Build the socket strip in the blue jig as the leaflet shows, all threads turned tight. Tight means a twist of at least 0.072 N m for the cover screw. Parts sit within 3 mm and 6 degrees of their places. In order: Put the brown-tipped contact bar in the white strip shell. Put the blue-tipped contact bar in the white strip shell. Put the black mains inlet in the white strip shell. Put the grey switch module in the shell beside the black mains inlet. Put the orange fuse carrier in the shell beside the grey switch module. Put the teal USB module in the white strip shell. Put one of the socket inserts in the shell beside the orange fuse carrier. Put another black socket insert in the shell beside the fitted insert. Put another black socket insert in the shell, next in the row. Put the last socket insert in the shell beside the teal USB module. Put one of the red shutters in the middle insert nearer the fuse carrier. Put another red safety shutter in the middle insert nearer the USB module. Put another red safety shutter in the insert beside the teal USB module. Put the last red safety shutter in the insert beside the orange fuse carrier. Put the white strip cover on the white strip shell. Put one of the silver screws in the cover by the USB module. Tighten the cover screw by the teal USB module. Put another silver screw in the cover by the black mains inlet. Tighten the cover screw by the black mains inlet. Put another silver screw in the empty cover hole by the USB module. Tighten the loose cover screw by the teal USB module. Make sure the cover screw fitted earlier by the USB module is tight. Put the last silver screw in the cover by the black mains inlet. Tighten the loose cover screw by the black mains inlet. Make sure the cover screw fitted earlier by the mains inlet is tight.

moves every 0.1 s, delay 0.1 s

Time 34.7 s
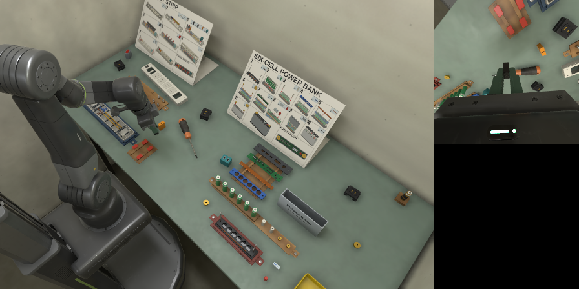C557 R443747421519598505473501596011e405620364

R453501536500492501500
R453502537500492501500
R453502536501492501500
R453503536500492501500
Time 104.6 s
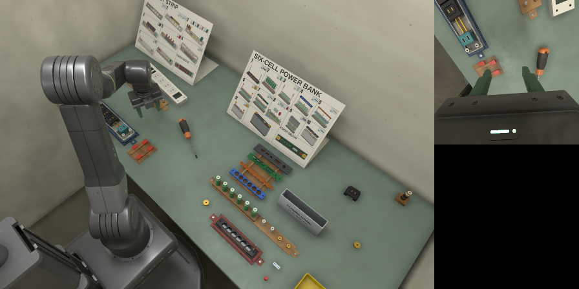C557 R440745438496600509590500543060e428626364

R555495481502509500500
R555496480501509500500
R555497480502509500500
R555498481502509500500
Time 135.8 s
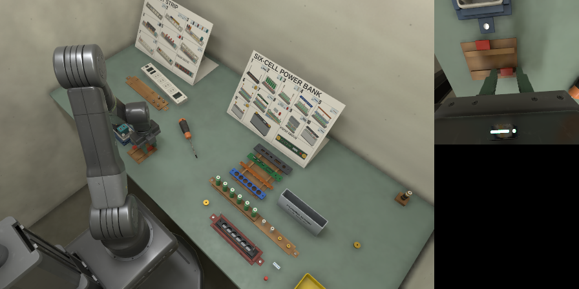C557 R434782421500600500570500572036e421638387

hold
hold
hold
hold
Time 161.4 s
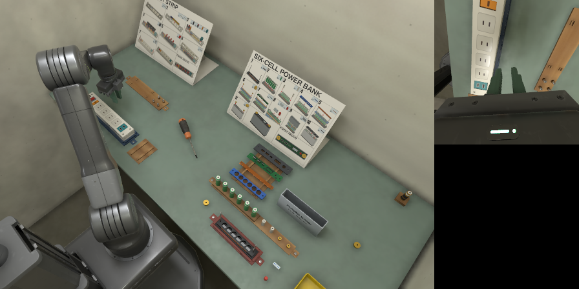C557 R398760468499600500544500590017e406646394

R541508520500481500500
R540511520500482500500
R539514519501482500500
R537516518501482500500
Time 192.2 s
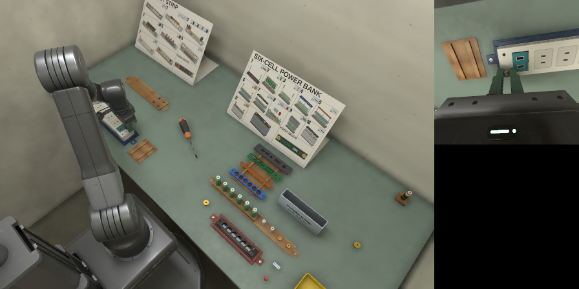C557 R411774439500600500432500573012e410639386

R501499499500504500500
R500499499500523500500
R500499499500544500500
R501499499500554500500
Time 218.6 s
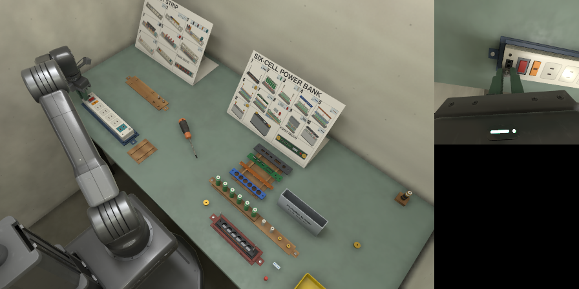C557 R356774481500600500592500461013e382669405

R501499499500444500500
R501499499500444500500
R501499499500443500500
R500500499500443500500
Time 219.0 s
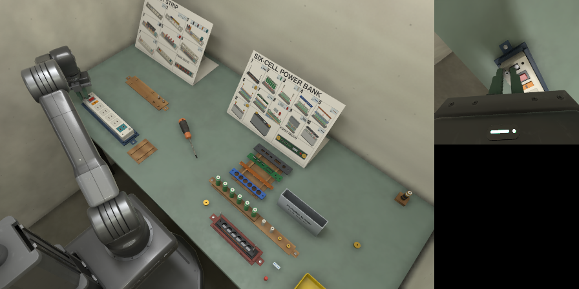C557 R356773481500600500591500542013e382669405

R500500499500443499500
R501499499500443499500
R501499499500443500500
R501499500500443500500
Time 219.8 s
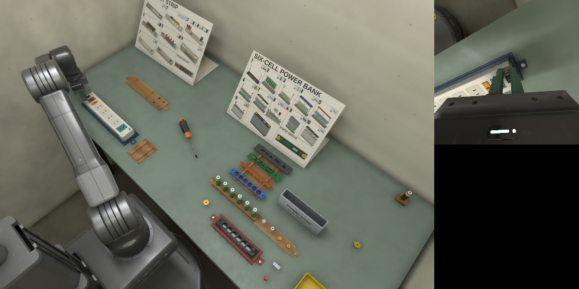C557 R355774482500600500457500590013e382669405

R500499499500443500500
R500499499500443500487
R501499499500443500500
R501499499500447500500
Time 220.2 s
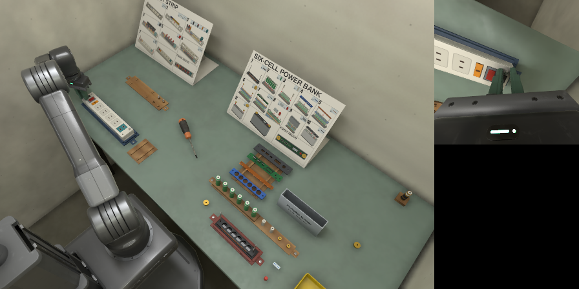C557 R355773481500600500402500519013e382669405

R500499499500466501500
R500499499500491501500
R500499499500521500500
R500499499500545500500
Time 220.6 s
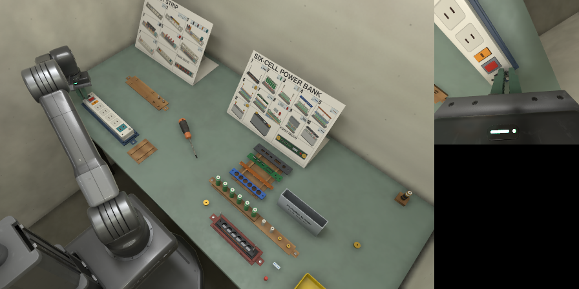C557 R356773481500600500405500469008e382669405

R500499499500555500500
R500499499500557500500
R500499499500557500500
R501499499500557500500
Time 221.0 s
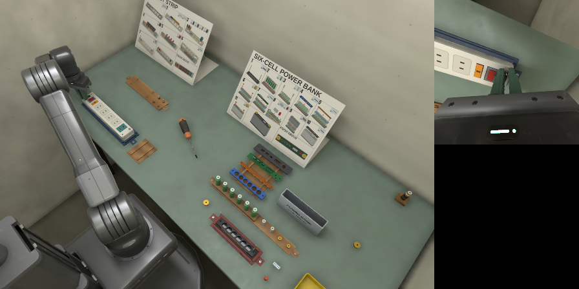C557 R356773481500600500409500542008e382669405

R501499499500557500500
R501500499500557500500
R501500499500556500500
R501500499500556500500
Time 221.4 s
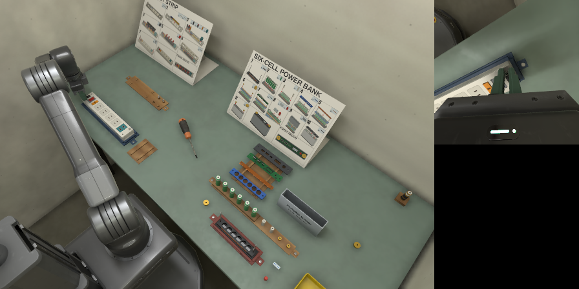C557 R355773482500600500460500592008e382669405

R501500499500557500500
R501500499500557500500
R500500499500557500500
R500500499500557500500
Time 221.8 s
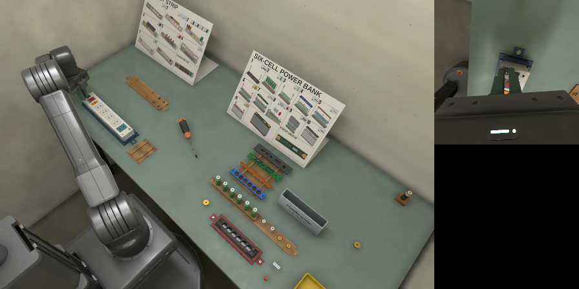C557 R355774482500600500551500586008e382669405

R500500498500557500500
R500500498500557500500
R500500498500557500500
R500500498500557501500
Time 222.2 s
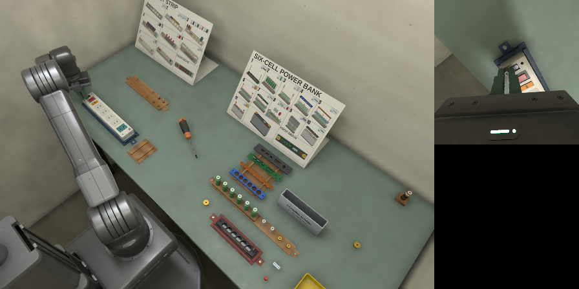C557 R356774482500600500595500530008e382669405

R500500498500557501500
R500500498500556500500
R500500498499556500500
R500499499500557501500
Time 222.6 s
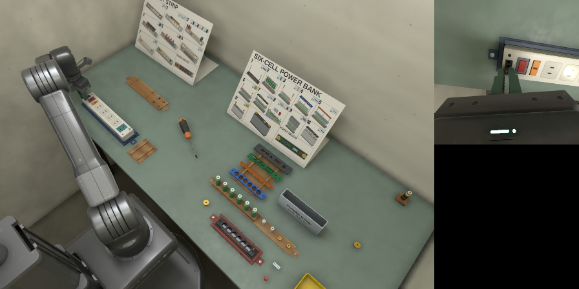C557 R356774482500600501580500441008e382669405

R500499499500557501500
R500499499500557500500
R500499499500557500500
R499499499500557500510
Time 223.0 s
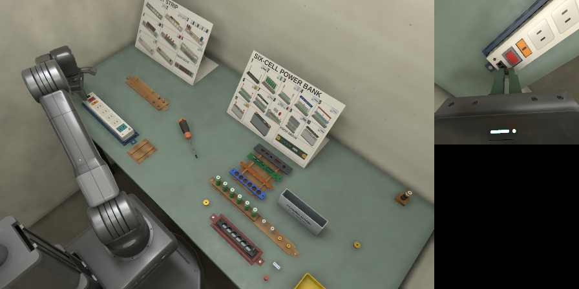C557 R356774482500600500510500400008e382669405

R499499499501557500505
R500499499501553500500
R500499499500533501500
R500499499500512501500
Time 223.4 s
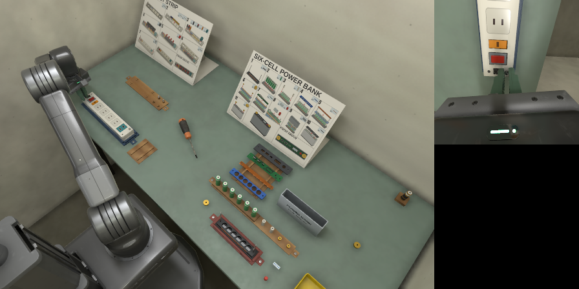C557 R356774481501600500434500425011e382669405

R501499499500502500500
hold
hold
hold
R500499499500477500500
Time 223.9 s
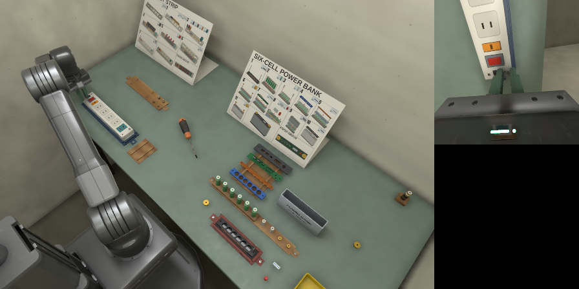C557 R356774481500600500426500433013e382669405

R500499499500454500500
R500500500500444500500
R501500500500443500500
R501499499500443500500
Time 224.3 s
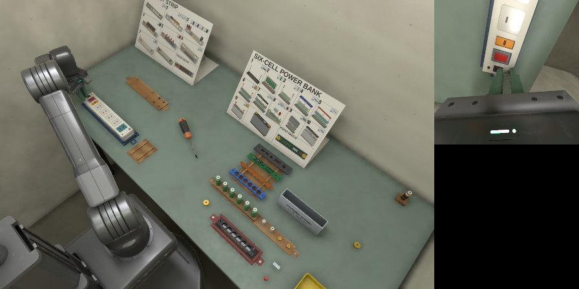C557 R355774481500600500471500404013e382669405

R500499499500443501500
R500499499500443501500
R501499499500443500500
R501499499500443500500
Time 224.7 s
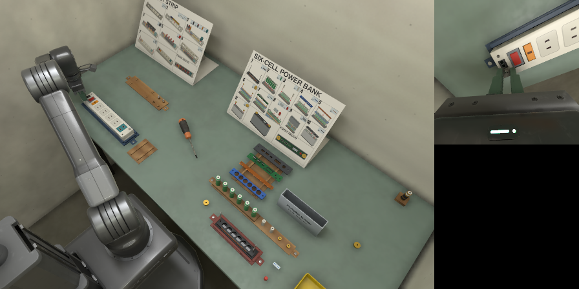C557 R355774482500600500552500414013e382669405

R500499499500443500500
R501499499500443500500
R501499499500443500500
R501499499500444500500
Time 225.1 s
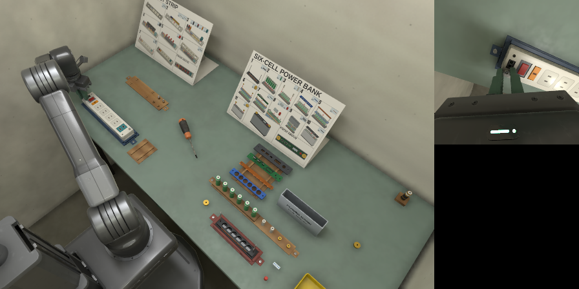C557 R355774481500600500598500481013e382669405

R500499500500444500500
R500499499500443500500
R500499499500443500500
R501499499500443500500
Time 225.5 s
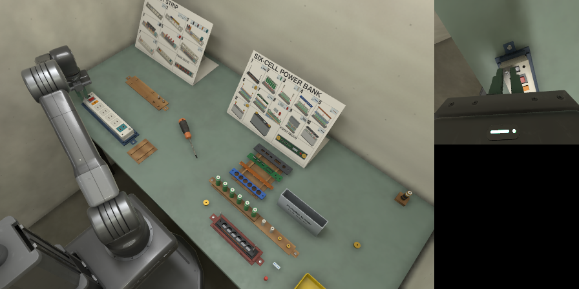C557 R355773482500600500586500551013e382669405

R501499499500443500500
R501500499500443500500
R500499499500443500500
R500499500500443500500
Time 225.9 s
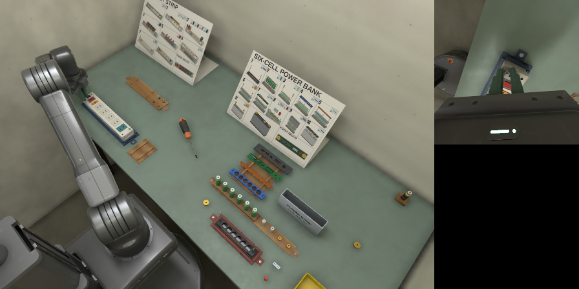C557 R356773481500600500519500598013e382669405

R500499499500443500500
R501500499500444500500
R501499499500444501500
R501499499500443501500
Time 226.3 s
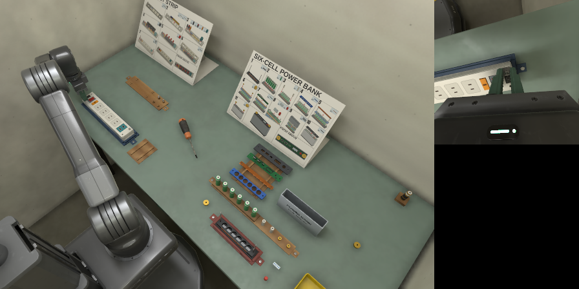C557 R355774481500600500439501580013e382669405

R500499499501443500487
R500499499501443500500
R500499499500447500500
R501499500500466500500
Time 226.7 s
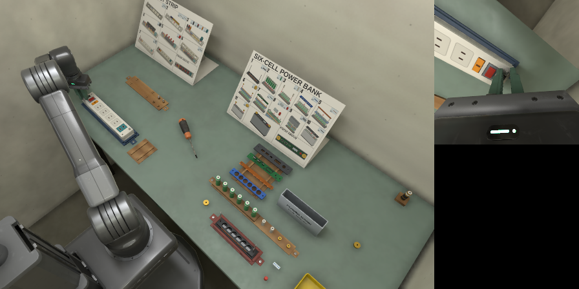C557 R355773481500600500400500498013e382669405

R500500500500491500500
R500500499500521500500
R500500499500545500500
R500500499500555500500
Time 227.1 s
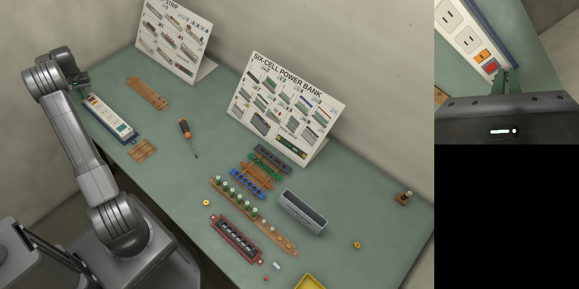C557 R356773481500600500404500474007e382669405

R501500499500557500500
R501500499500557500500
R501500499500557500500
R501500499500557500500
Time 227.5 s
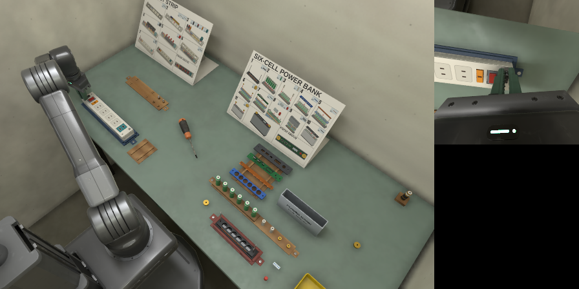C557 R355773481500600500420500560007e382669405

R501500499500557500500
R501500499500557500500
R501500499500557500500
R501500499500556500500
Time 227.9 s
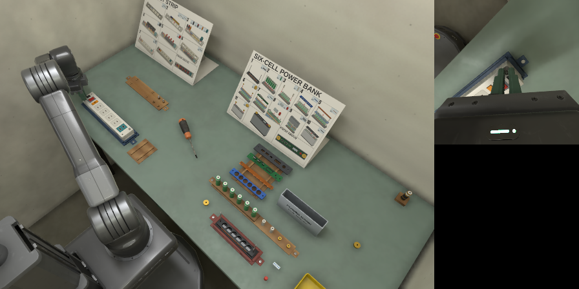C557 R355773482500600500480500598007e382669405

R501500499500556500500
R501500499500557500500
R501500498500557500500
R501500498500557500500
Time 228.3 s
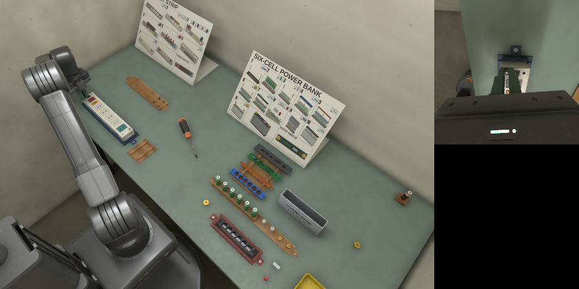C557 R355773482500600500559500581007e382669405

R500500498500557500500
R500500498499557500500
R500500498499557500500
R500500498500557500500
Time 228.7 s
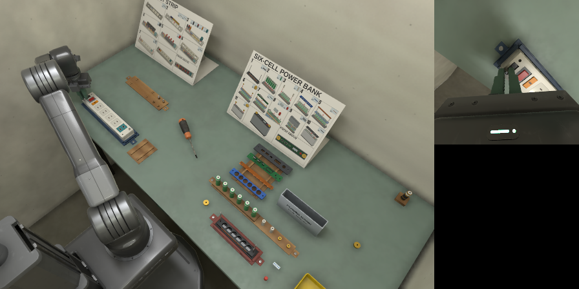C557 R356773482500600500600500499007e382669405

R500500498500557500500
R500500498500556501500
R499500498500556501500
R499500498500557500500
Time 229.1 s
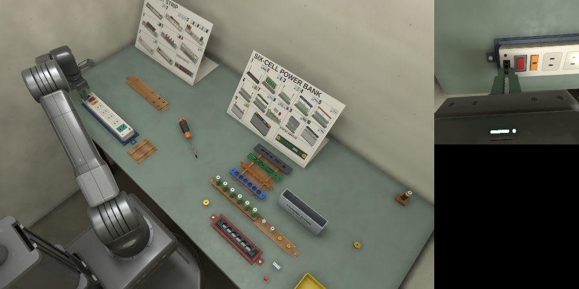C557 R356773482500600500566500425007e382669405

R499500499500557500500
R499500499500557500500
R499500499500557500510
R499500499501557500506
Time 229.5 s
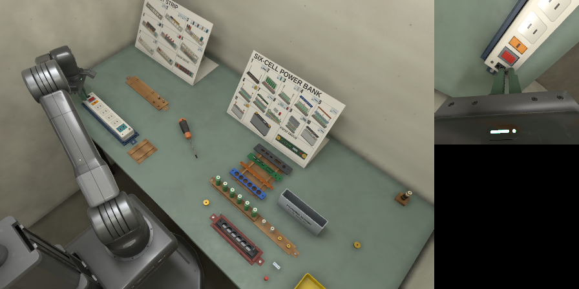C557 R356774481501600500489500401007e382669405

R499500499501553501500
R499500499501533501500
R499500500500512500500
R500499500500502500500
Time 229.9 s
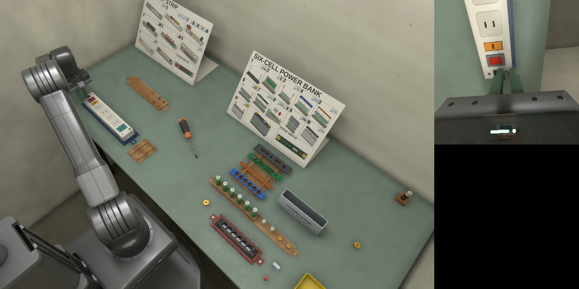C557 R356774481500600500427500431017e382669405

hold
hold
R500499499
hold
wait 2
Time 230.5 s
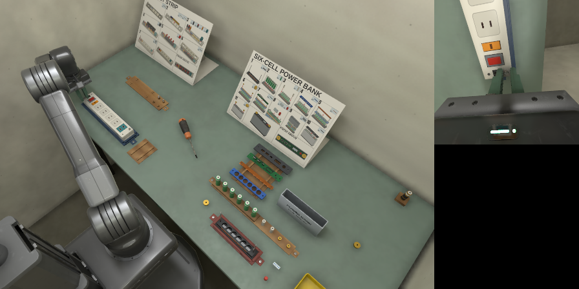C557 R355774481500600500426500433013e382669405

R501499499500478500500
R501499499500456500500
R501499499500447500500
R500499499500447500500
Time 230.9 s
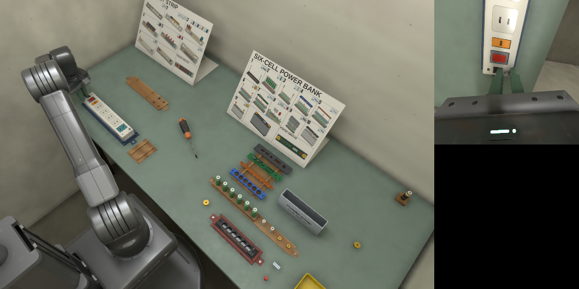C557 R356774481500600500459500409013e382669405

R500499499500446500500
R500499499500446500500
R501499499500446500500
R501499500500446500500
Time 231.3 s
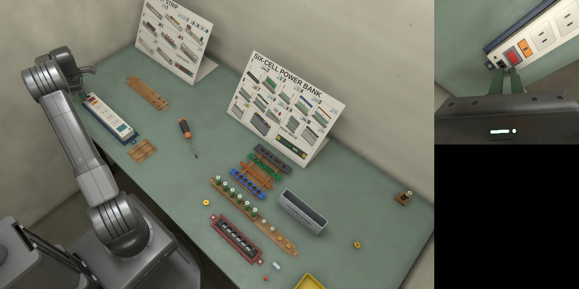C557 R355774481500600500536500407013e382669405

R501500500500446500500
R500500499500447500500
R500499499500447500500
R500499499500446500500
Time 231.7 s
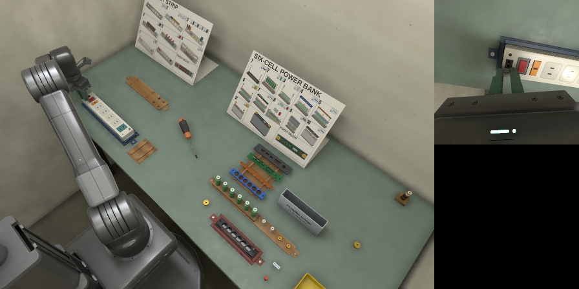C557 R356774481500600500587500451013e382669405

R501499499500446500500
R501499499500446500500
R501499499500446500500
R500499499500446500500
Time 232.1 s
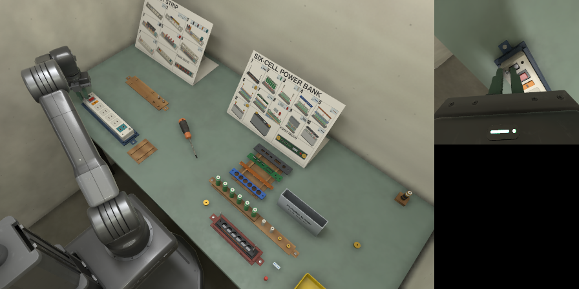C557 R356773481500600500593500538013e382669405

R500499499500446500500
R500499499500447500500
R501500499500447500500
R501500499500446500500
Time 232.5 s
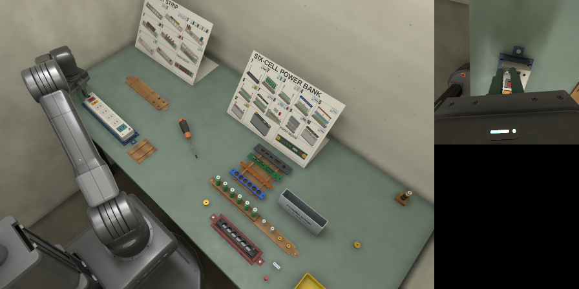C557 R355773481500600500539500592013e382669405

R501499500500446500500
R500499500500446500500
R501499499501446500500
R501499499501450500500
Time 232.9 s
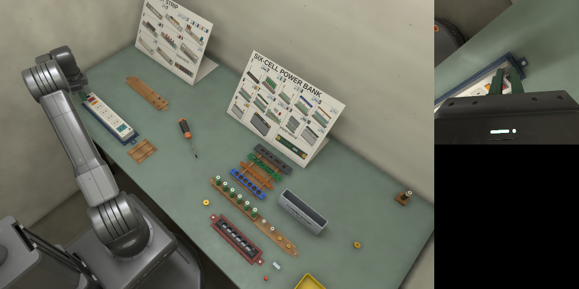C557 R355774482500600499470500595013e382669405

R500498499500469500500
R500499499500488500500
hold
R501499499500500500487
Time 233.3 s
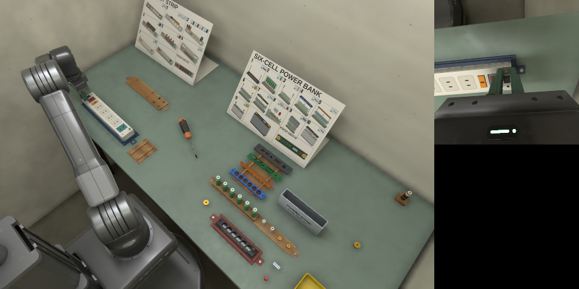C557 R355773481500600500429500571013e382669405

hold
hold
hold
hold
hold
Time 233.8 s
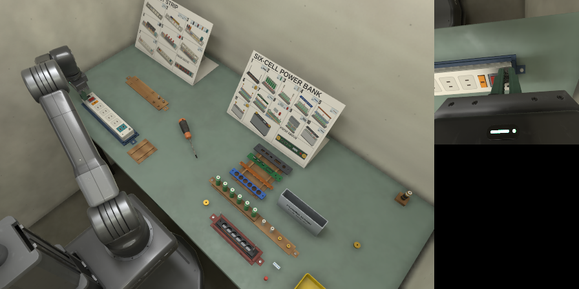C557 R356773481500600500429500571008e382669405

R500500499500504500500
R500500499500522500500
R500500499500542500500
R500500499500552500500
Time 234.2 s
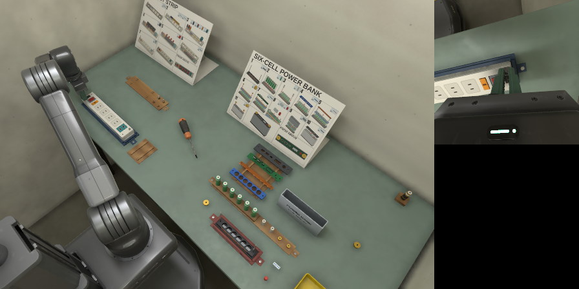C557 R355773481500600500446500584007e382669405

R501500499500553500500
R501500499500553500500
R501500499500554500500
R501500499500554500500
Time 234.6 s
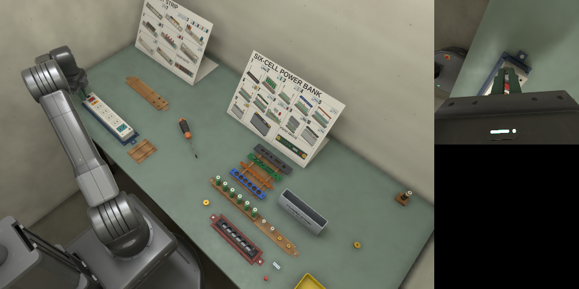C557 R355773482500600500522500598007e382669405

R501500498500554500500
R500500498500554500500
R500500498500554500500
R500500498500553500500
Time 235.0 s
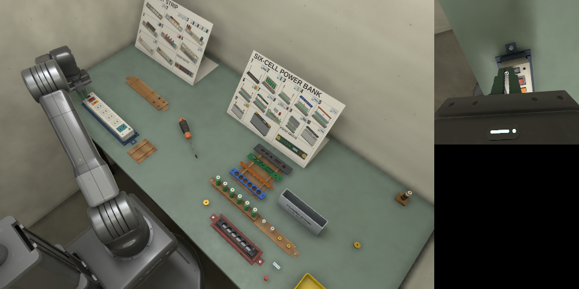C557 R356773482500600500585500553007e382669405

R500500498500553500500
R500500498500554500500
R500500498500554501500
R500500498500554501500
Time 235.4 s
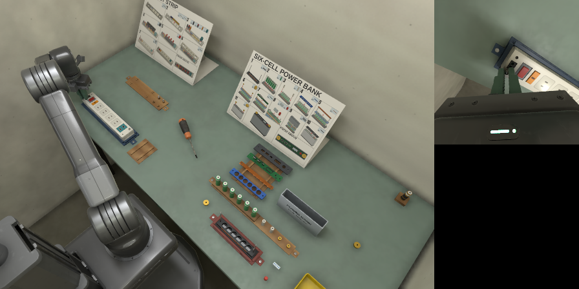C557 R356774482501600501597500477007e382669405

R500500498499554501500
R500500498499554500500
R500500498500554500500
R499500499500554500500
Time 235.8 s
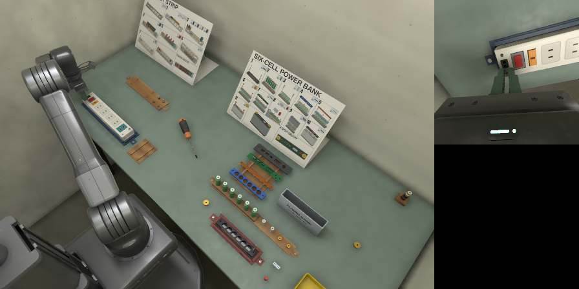C557 R356774481500600500552500414008e382669405

R500500499500553500500
R500500499500553500500
R501499499500554500500
R501499499500554500500
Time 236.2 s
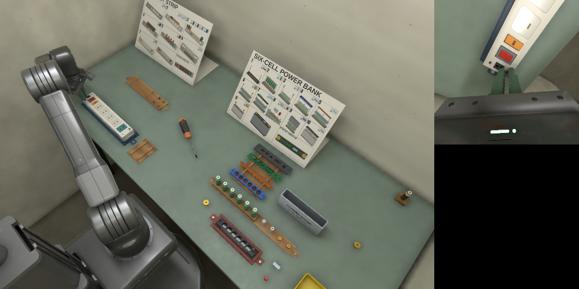C557 R355774482500600500476500403008e382669405

R501499498500550500500
R500499498500532500500
R500499498500513500500
hold
